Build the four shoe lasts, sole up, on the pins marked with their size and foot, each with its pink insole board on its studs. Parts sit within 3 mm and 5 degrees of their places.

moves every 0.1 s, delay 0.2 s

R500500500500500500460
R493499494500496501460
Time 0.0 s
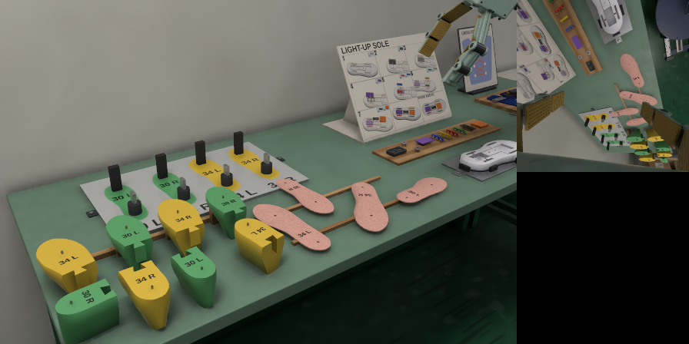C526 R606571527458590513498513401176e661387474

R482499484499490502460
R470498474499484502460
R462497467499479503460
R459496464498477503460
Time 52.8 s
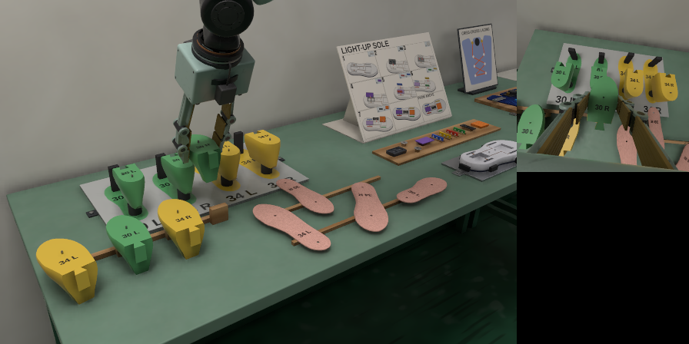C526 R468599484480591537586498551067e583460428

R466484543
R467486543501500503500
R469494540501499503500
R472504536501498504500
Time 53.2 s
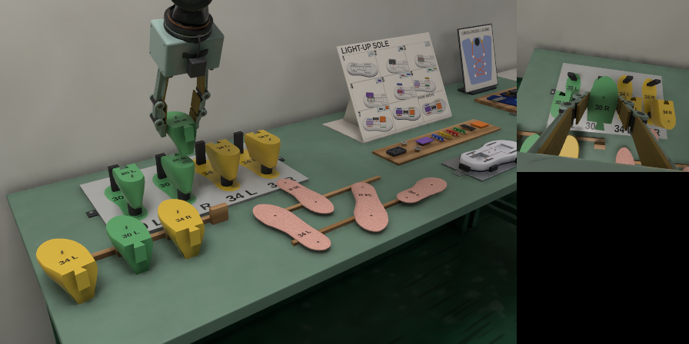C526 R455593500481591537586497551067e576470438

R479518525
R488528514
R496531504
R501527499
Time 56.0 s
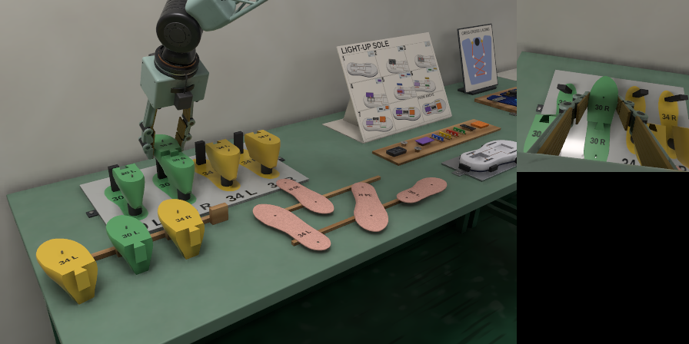C526 R444613514477590537585500553067e565487448

R500504500
R500505500
R500505500
hold
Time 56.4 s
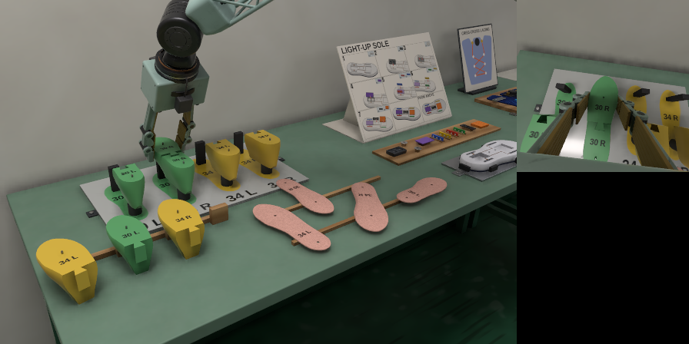C526 R444615515477590537585500553067e564488448

R500499500
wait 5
R500500500500500500517
hold
hold
hold
hold
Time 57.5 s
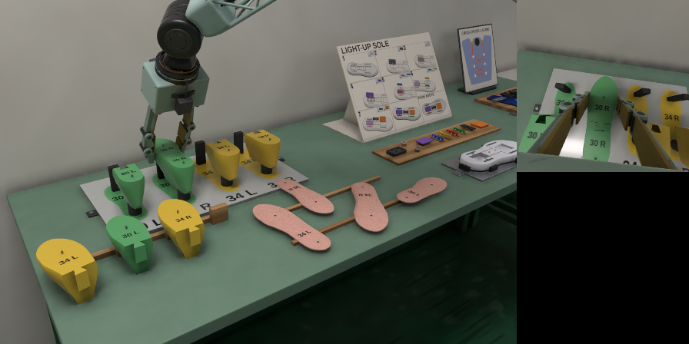C526 R444616515477590537585500553067e564489448

hold
hold
hold
hold
hold
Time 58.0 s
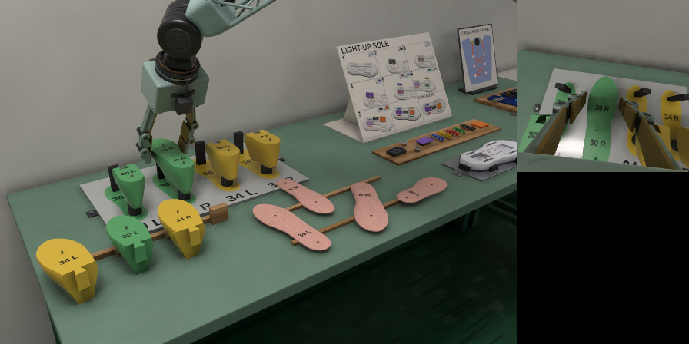C526 R444616515476590537585500553084e564489448

R500486499500500500497
R500472496
R500467485
R498476473
R497488459500501499500
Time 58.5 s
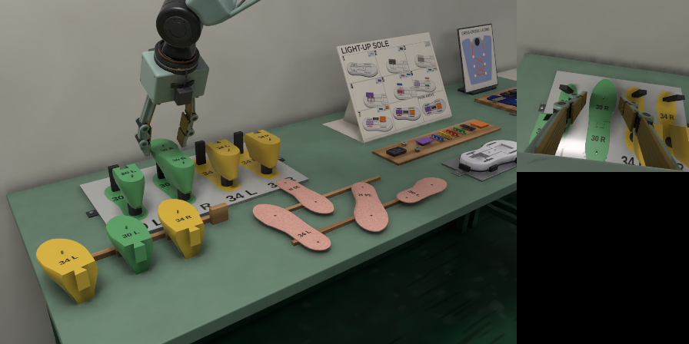C526 R444608513476590537585501553082e566486447

R497494449
R497499445
R497500445
R497500446500500499500
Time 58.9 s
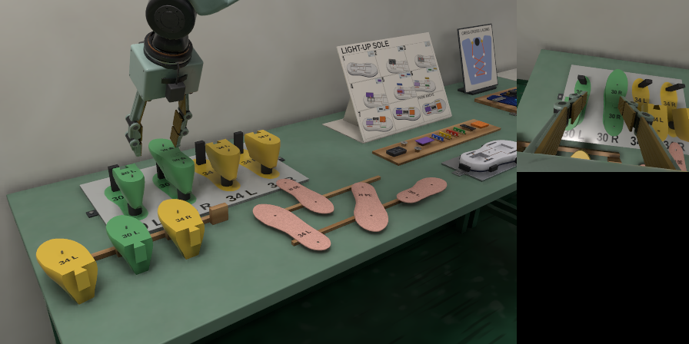C526 R443603495477590537585500553081e567480438

R497500446
R497500445500500499500
R497501446500500500500
R497501446
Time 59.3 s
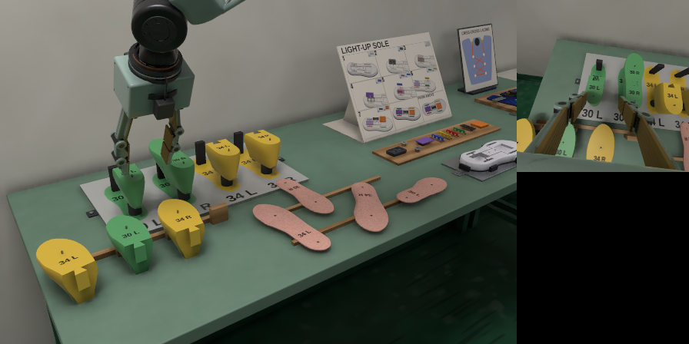C526 R441603475477590538585500553081e566478425

R497502448500500501500
R497507450
R498512454500500501500
R498517466
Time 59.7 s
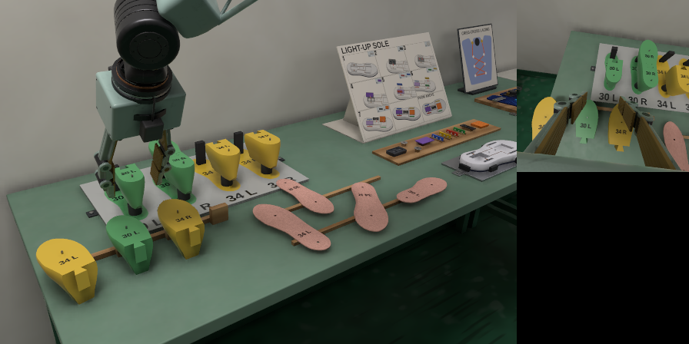C526 R439604450476589539585500552081e566476412

R499519478500499500500
R499513491
R500505497
hold
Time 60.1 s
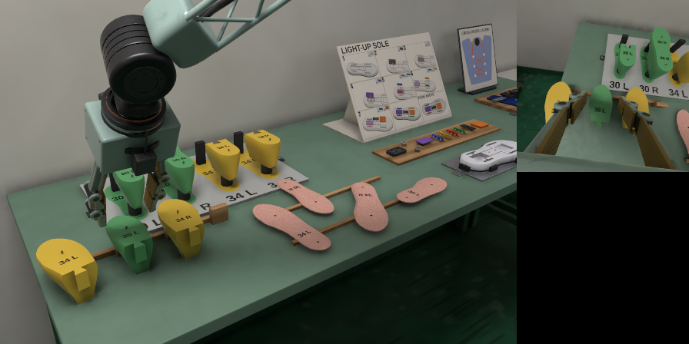C526 R439611437476588540585499553081e563479403

hold
R499510501
R499519501
R499526501
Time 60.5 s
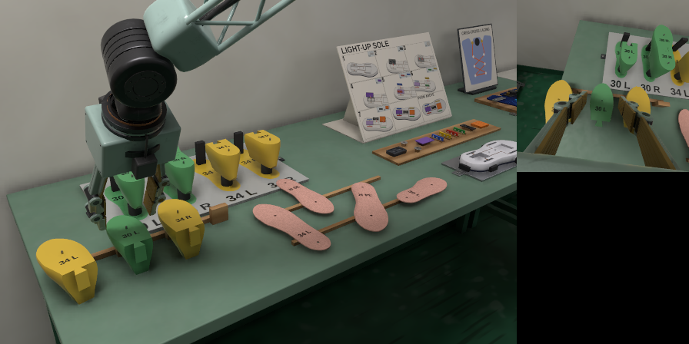C526 R438612437475588540585500553081e563480403

R500524500
R500520499
R500516499
R500508500
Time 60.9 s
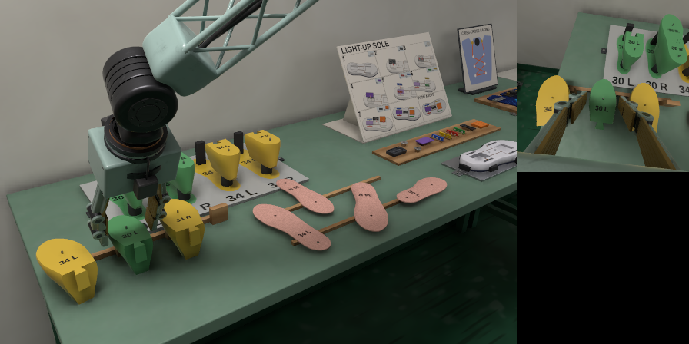C526 R438622437475589539585500553081e560484403

hold
hold
R500499500500500500460
R500500500500500500460
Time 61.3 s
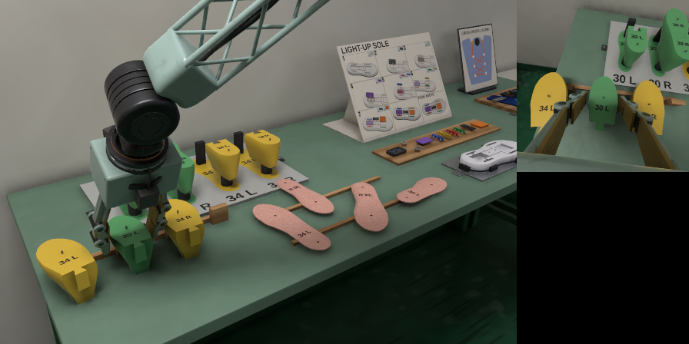C526 R438625437475588540585500553081e558486403

R500500500500500500460
R500500500500500500460
R500500500500500500490
R500500500500500500490
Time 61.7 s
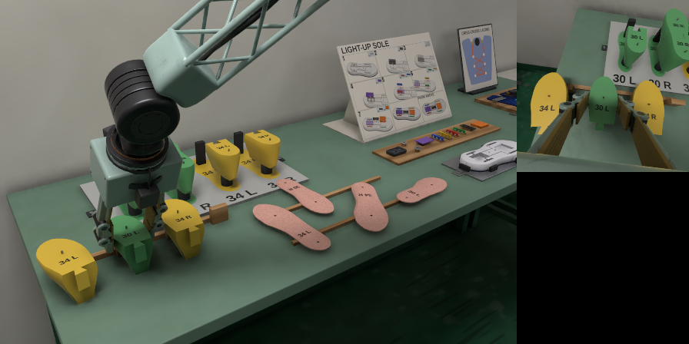C526 R438625437475588540585500553067e558486403

R500500500500500500490
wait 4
R499484501
R498468505
R496455515
R491457527500501499500
R487463539
R484470546500501499500
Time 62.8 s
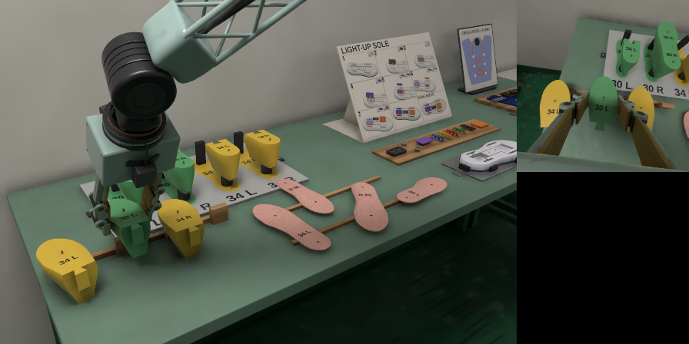C526 R437614439475588540585500553067e561481405

R482479550
R481482551501501500500
R482483553
R482484552
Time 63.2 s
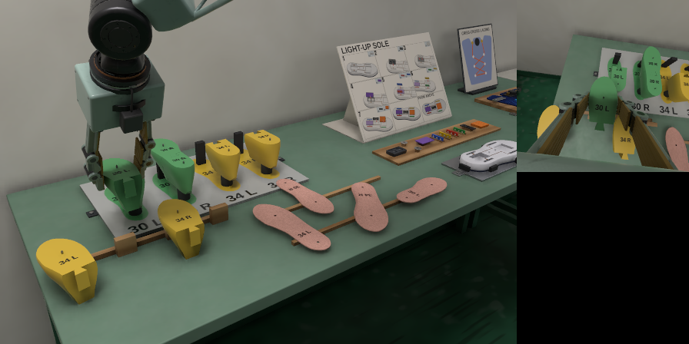C526 R431600458478590538585498552067e560484415

R482484552
R482486551501499503500
R483494549
R485502544501499503500
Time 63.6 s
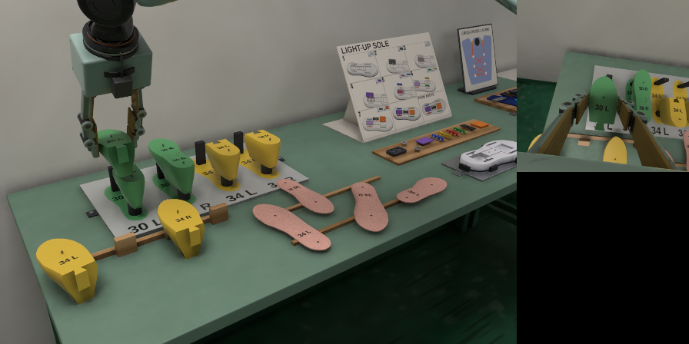C526 R425594477479590538586498551067e556493427

R488516532502499503500
R493526520
R498530507
R501527500
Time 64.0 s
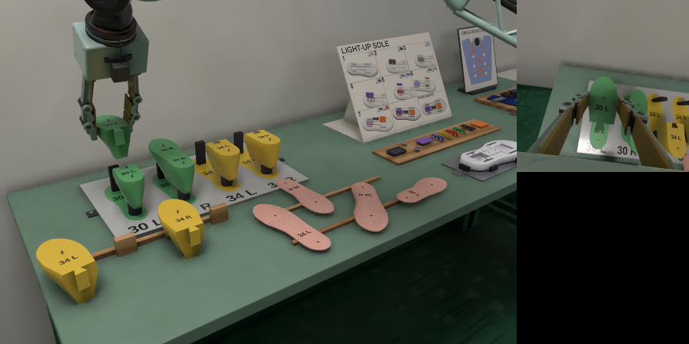C526 R419593497477590537585500552067e552504438

R502516497
R501505498
hold
hold
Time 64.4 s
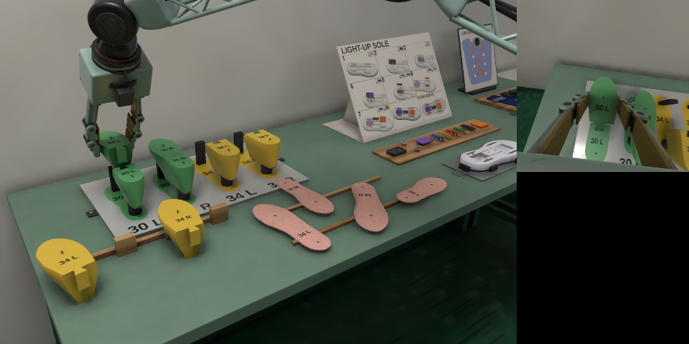C526 R418605500475588540585500553067e551506438

hold
R501501498
R502502497
R502503497
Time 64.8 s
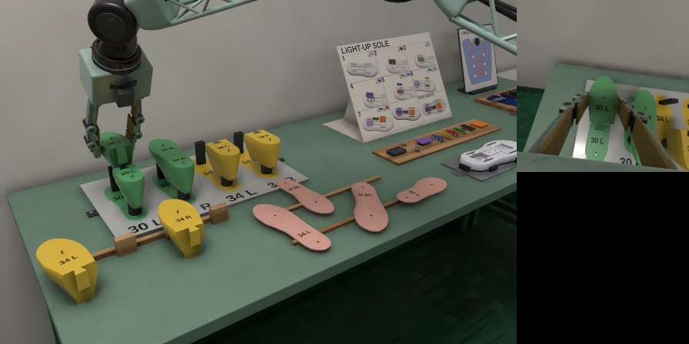C526 R418605500475589539585500553067e551506439

R501503497
R501504498
R501504499
R500505500
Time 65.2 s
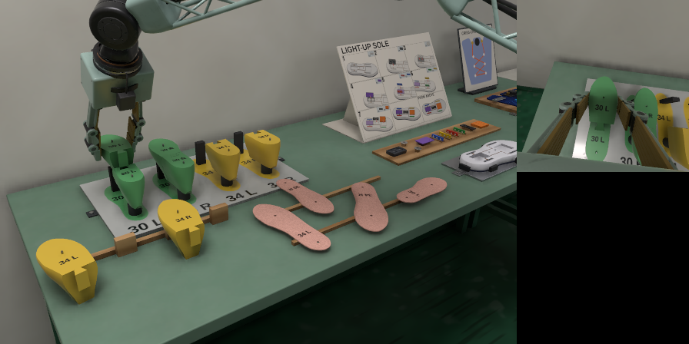C526 R418607498475589539585500553067e551505438

R500504500
R500505500
R500504500
R500505500
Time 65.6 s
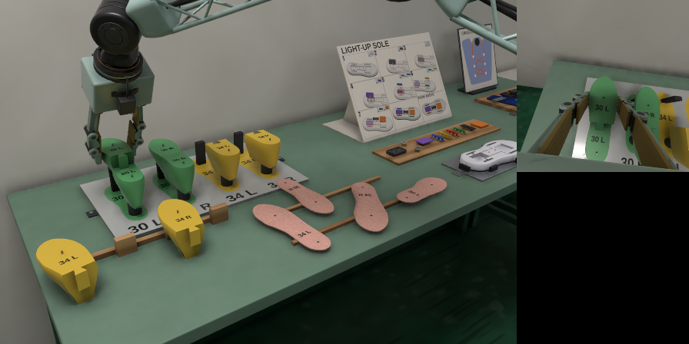C526 R418609498475589539585500553067e551506438

R500504500
R500505500
R501505500
R501505500
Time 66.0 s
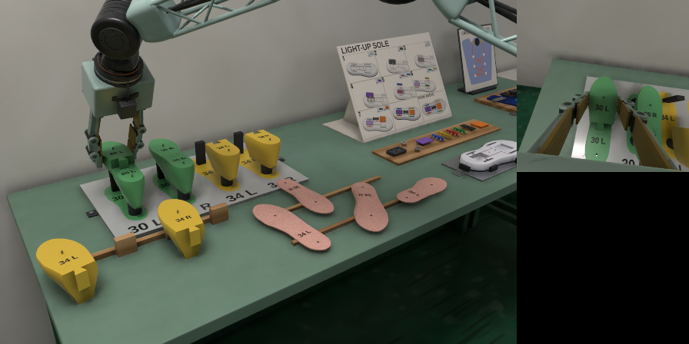C526 R418611498475589539585500553067e550507438

R500504500
R500504500
R500504500
R500504500
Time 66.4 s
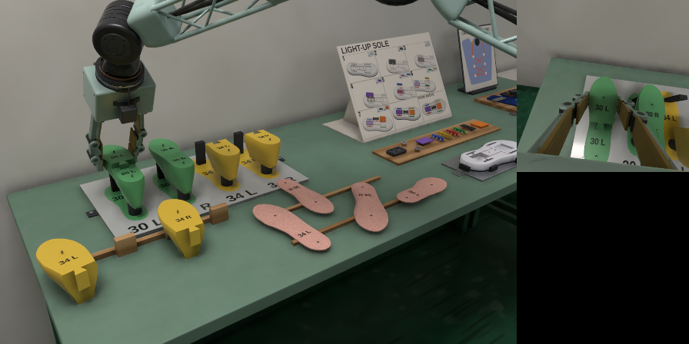C526 R419613498475589539585500553067e550507438

R500504499
R500505499
R500504500
hold
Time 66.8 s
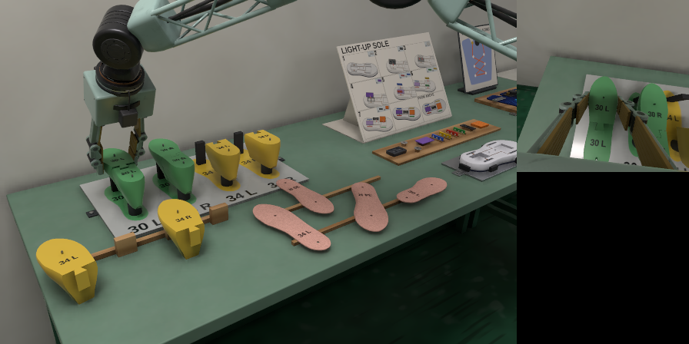C526 R418615498475589539585500553067e550508438

hold
R500500500
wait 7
R500500500500500500517
hold
hold
hold
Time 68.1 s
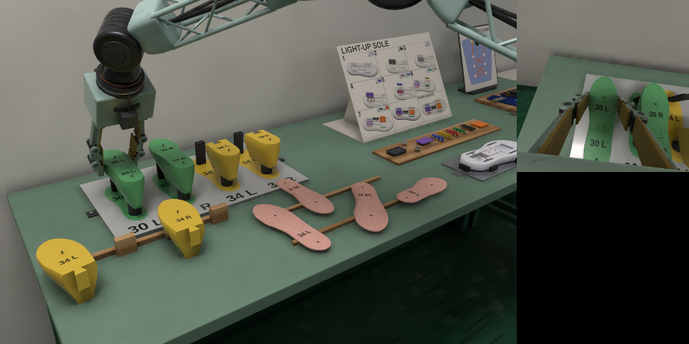C526 R418616498475589539585500553067e550509438

hold
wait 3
R500486499500500500515
R500472496
R501463484500499500500
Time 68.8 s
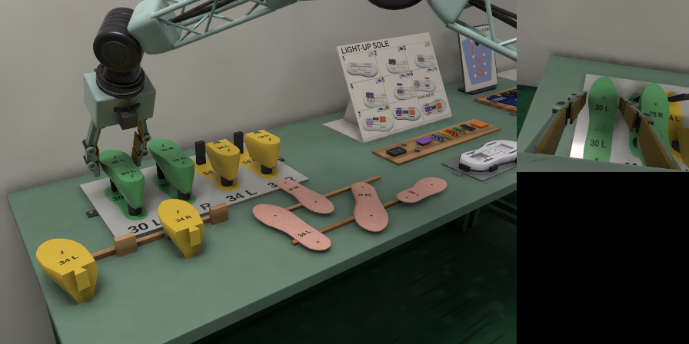C526 R418616498475589539585500553084e550509438

R500468472499498499500
R499477458500498499500
R498489450500498499500
R498500445500497498500
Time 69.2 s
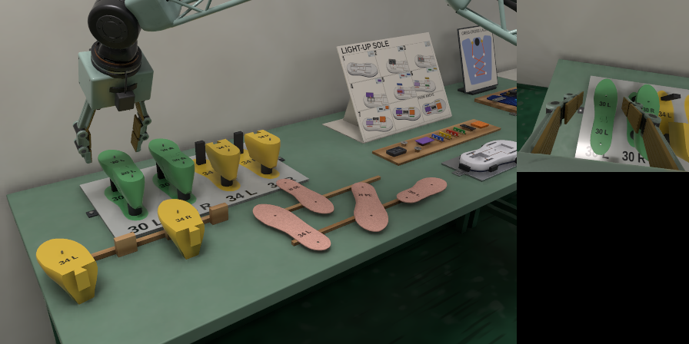C526 R418603492475589538584501554099e552502435

R499504445500497499500
R499506445500497499500
R499507445500497499500
R498506445499497499500
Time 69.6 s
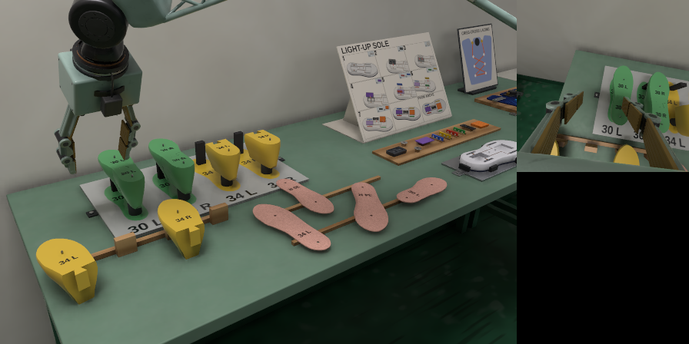C526 R417601470474589538582500558099e553497422

R498506445499497500500
R499506446499496500500
R499507447499496500500
R499508449499497501500
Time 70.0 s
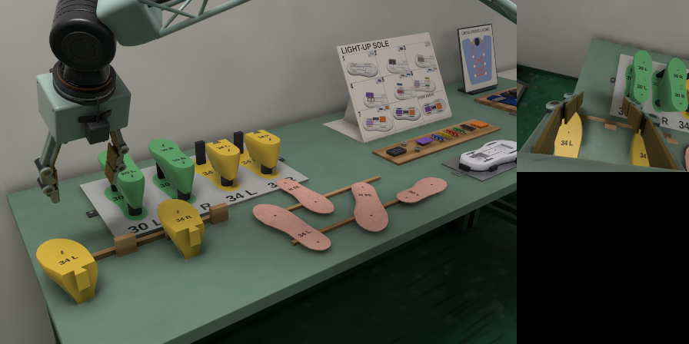C526 R416604447473589537579499561099e553495410

R499510453499497501500
R499514462
R499514473499498500500
R500511487
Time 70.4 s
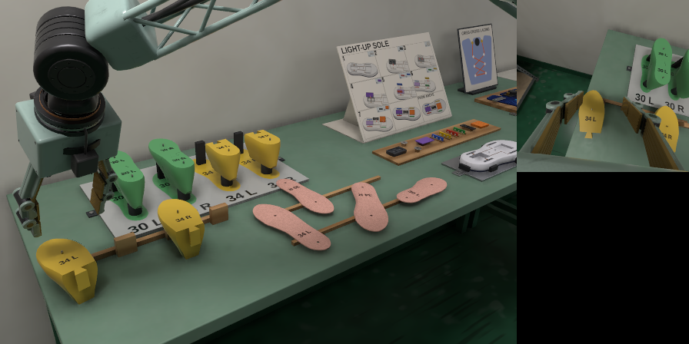C526 R416607425470588536576500565099e553495399

R500503496
hold
hold
R500510500499499499500
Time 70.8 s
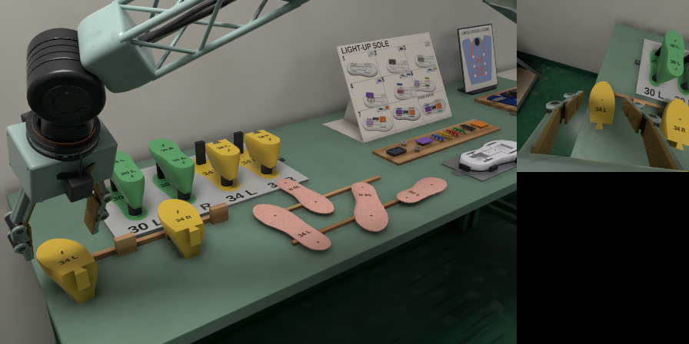C526 R415611418469588535575500566099e552496395

R500519501498499498500
R500526501498499498500
R500524501
R500520499
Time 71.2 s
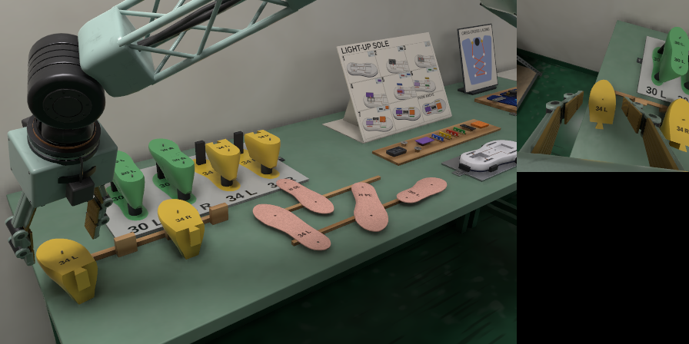C526 R415614418470589534575500566099e551498395

R500515500
R500508500
R500504500
hold
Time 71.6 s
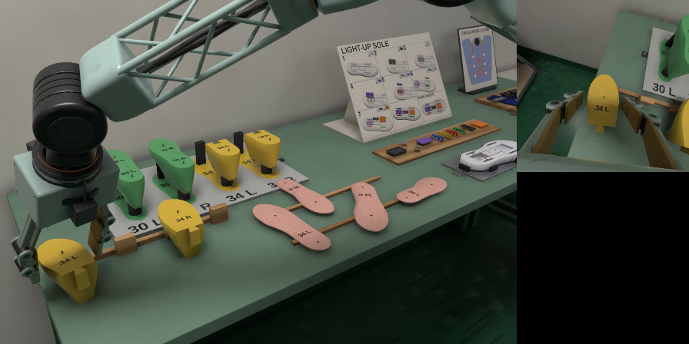C526 R415624418471590533574500567099e549502396

R500500500500500500460
R500499500500500500460
R500500500500500500460
R500500500500500500460
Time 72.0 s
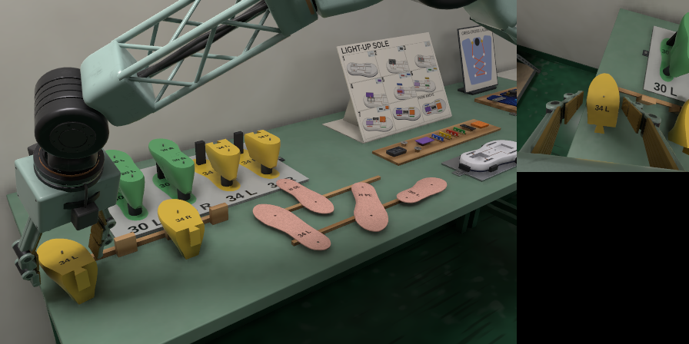C526 R415625418471590533574500567097e548503396

R500500500500500500490
R500500500500500500490
R500500500500500500490
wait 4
R501485501
R502469505
R507457516500500499500
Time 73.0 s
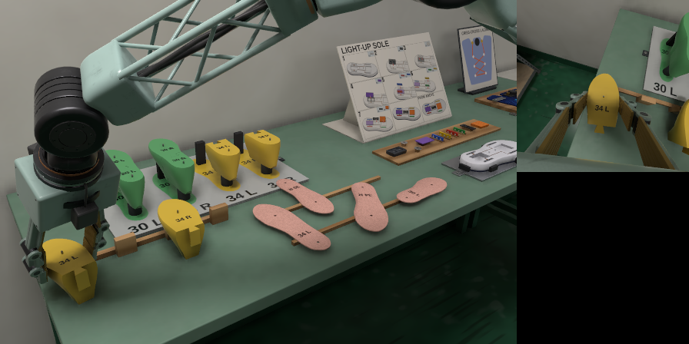C526 R415625418471590533574500567076e548503396

R512459529499501498500
R517471542
R519480549500502499500
R520488552500502498500
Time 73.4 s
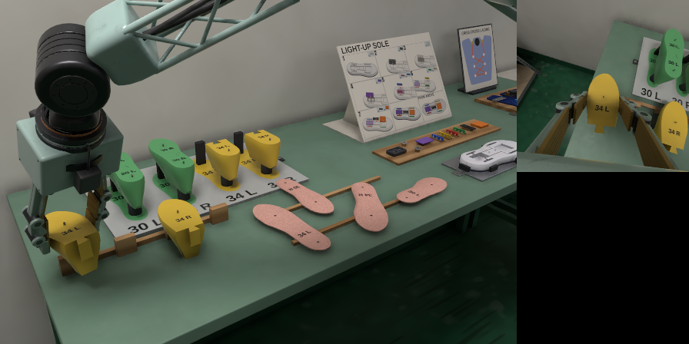C526 R418611424472590533575499567076e553494399

R521489551500502498500
R521488552500503498500
R522489552
R521490552501502499500
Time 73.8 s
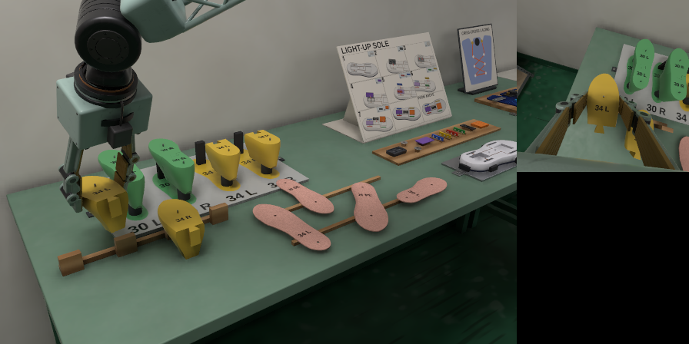C526 R427604445473591532576499565076e559485411

R521489551501503500500
R521489551
R521489552501503499500
R521489552
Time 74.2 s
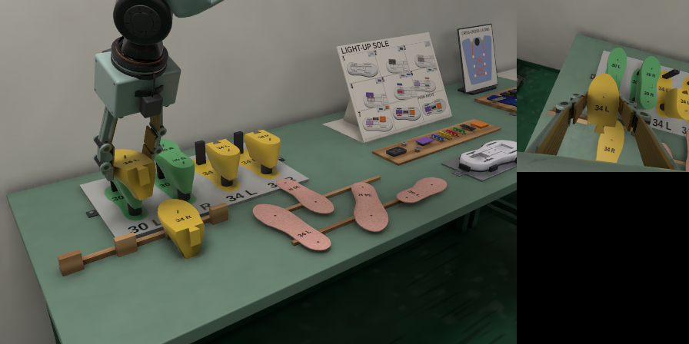C526 R436600467474591533578499563076e565478423

R521490551501503500500
R521489552501503501500
R521489551501503501500
R521491552501503501500
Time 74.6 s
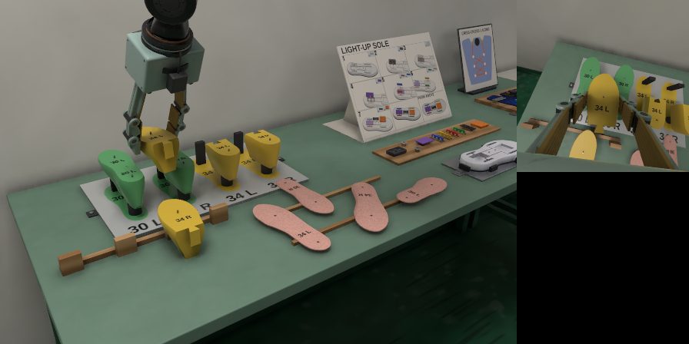C526 R445596489476591534580499560076e571473434

R521490552501503501500
R521489551502503501500
R520493549502503501500
R520501546502503501500
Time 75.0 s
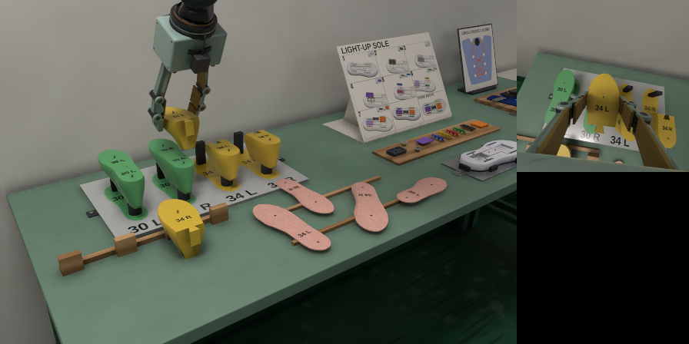C526 R453593508475590536582500557076e578470444

R519510541502502501500
R515520529502502501500
R511527517
R507530506
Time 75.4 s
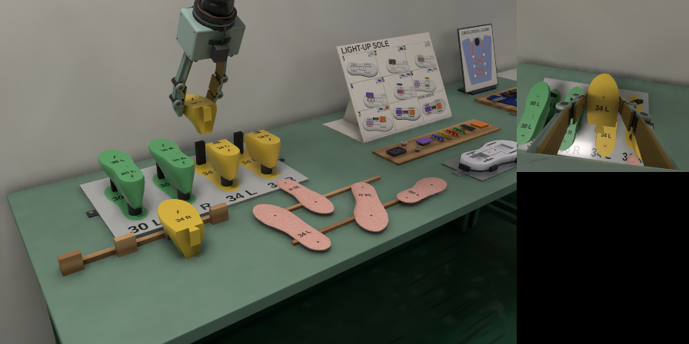C526 R463592531475589538584501554076e583469454

R503526499
R501515497
hold
hold
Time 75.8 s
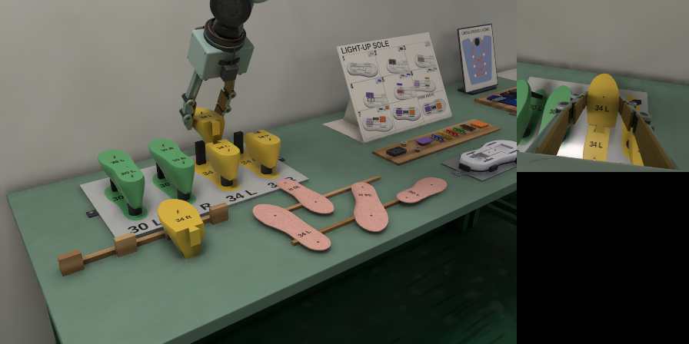C526 R467604535474588539585501553076e581472457

hold
hold
R502500498
R502501496
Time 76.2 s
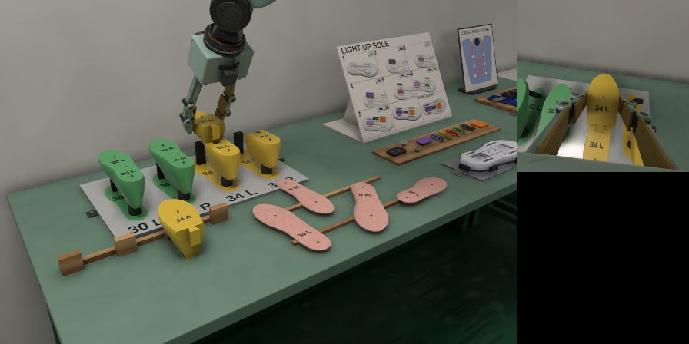C526 R467605535475588539585500553076e581473457

R502502496
R501504498
R500504500
R500505500
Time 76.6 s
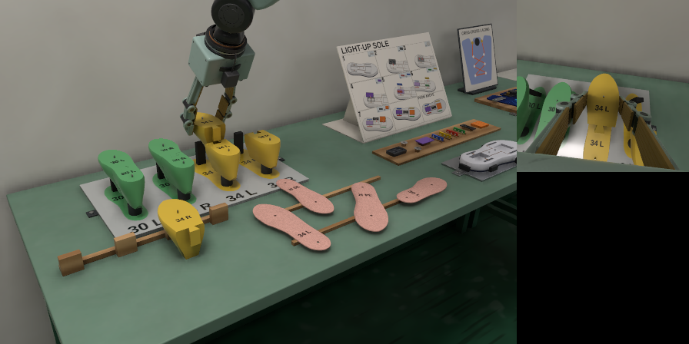C526 R467606534475588539585500553076e581472456

R500505500
R500505499500500501500
R500504499
R501504500
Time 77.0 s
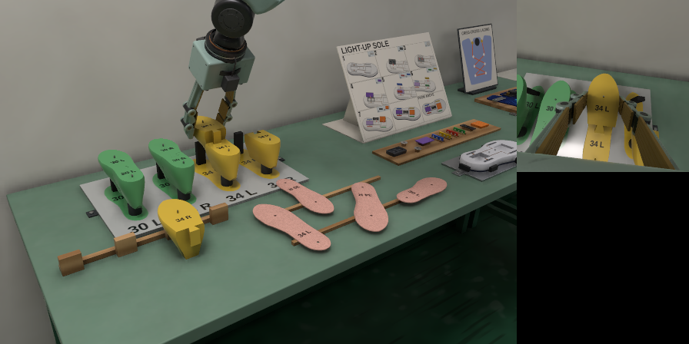C526 R467609534475588539585500553076e580473457

R501505500
R500505500
R500504500
R500504500
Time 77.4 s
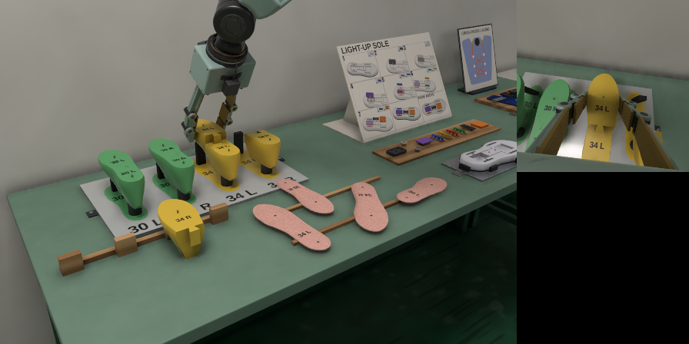C526 R467611534474588539585501553076e580474457

R500504500
R501504499
R501505499
R500505500
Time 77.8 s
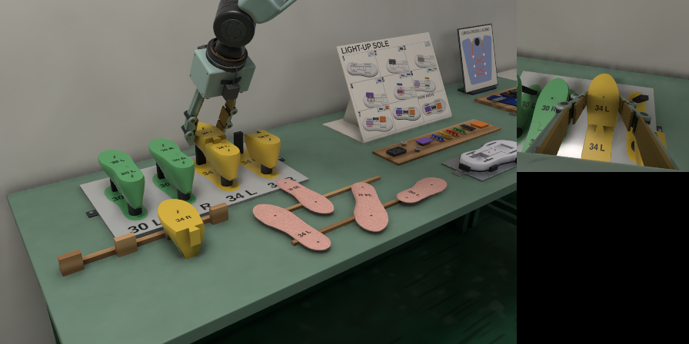C526 R467613534474588539585501553076e579475457

R500505500
R500504500
hold
R500501500
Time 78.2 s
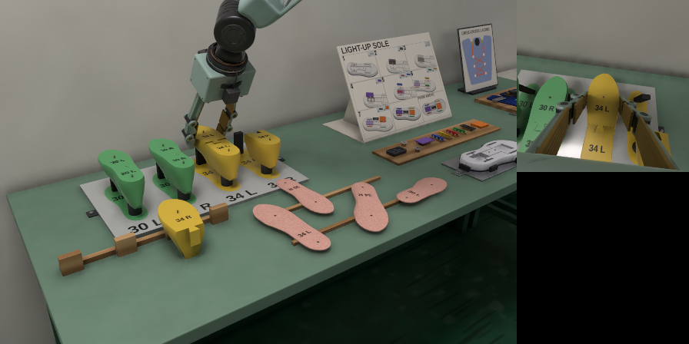C526 R467615534474588539585501553076e578476458

hold
hold
R500499500
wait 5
R501500500500500500517
hold
hold
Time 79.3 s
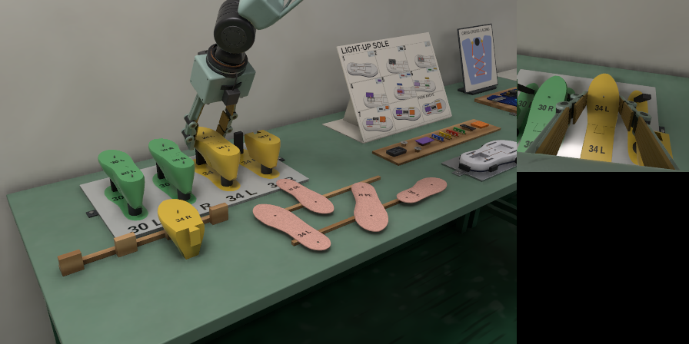C526 R467616534474588539585501553076e578476458

hold
hold
hold
hold
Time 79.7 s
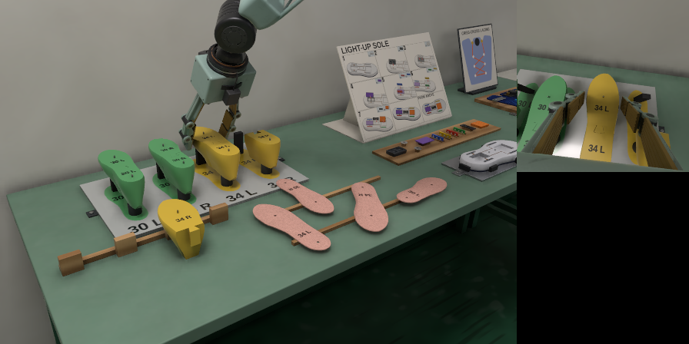C526 R467616534474588539585501553093e578476458

hold
R500486498500500500506
R499472495
R499465485
R498471474499500499500
R498481461499501498500
R497489452499501498500
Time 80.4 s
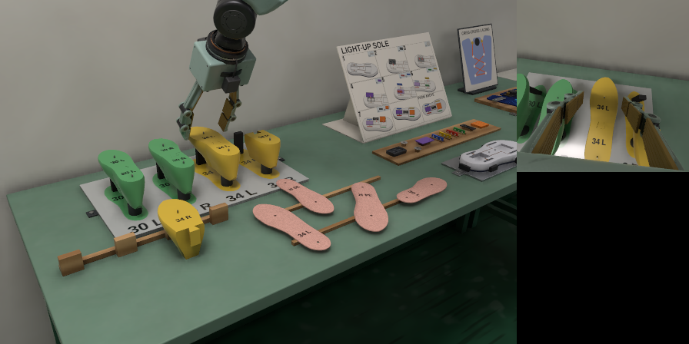C526 R467608532474588539585501553098e581471455

R497498448
R497500448499500499500
R497500447498500499500
R496501448498500498500
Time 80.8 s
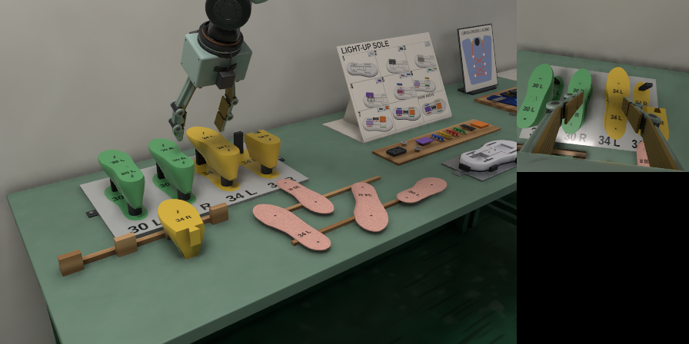C526 R466601512476589539585500553099e582466444

R497501448
R497500448
R497500448
R497501448
